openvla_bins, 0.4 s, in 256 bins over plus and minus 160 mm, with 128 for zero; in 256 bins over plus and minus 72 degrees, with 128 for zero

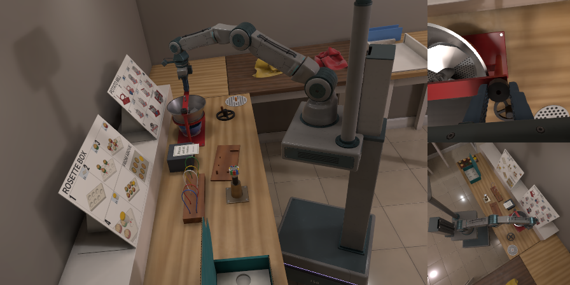R -139 -283 1793, 14 81 58, 1 -58 81, 28. Base. Camera 995, -13 -81 -58

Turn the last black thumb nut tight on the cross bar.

128 128 128 130 134 132 0 128 128 128
